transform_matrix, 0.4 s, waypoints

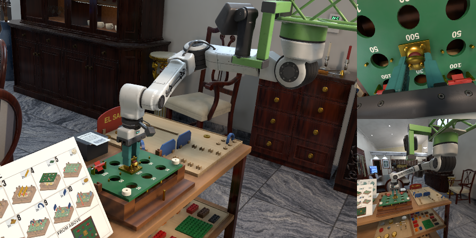R 738 325 120, 0 0 -100, 0 100 0, 31. Base. Camera -2 1268 720, 48 -80 -35, -84 -54 8
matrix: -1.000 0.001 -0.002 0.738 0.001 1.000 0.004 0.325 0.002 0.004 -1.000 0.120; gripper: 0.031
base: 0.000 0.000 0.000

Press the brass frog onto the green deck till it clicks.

matrix: -1.000 0.002 -0.002 0.738 0.002 1.000 -0.001 0.325 0.002 -0.001 -1.000 0.121; gripper: 0.041
